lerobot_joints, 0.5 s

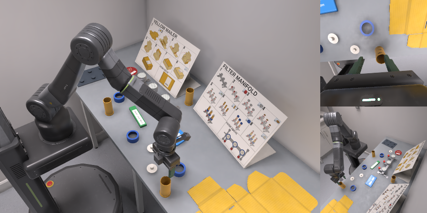R joints 54 46 79 0 55 -54, 329 -473 134, 0 0 -100, 1 -100 0, 62. Torso joints 490. Base. Camera -38 -951 1087, 41 57 -71, 82 -58 0
{"j1.pos": 53.5, "j2.pos": 45.7, "j3.pos": 79.3, "j4.pos": 0.3, "j5.pos": 54.9, "j6.pos": -54.2, "grip.pos": 56, "t1.pos": 489.6, "forward.pos": 0.0, "left.pos": 0.0, "turn_left.pos": 0.0}

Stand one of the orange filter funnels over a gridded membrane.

{"j1.pos": 56.8, "j2.pos": 48.1, "j3.pos": 76.8, "j4.pos": 0.0, "j5.pos": 54.9, "j6.pos": -57.3, "grip.pos": 56, "t1.pos": 489.7, "forward.pos": -0.1, "left.pos": -0.1, "turn_left.pos": 0.0}
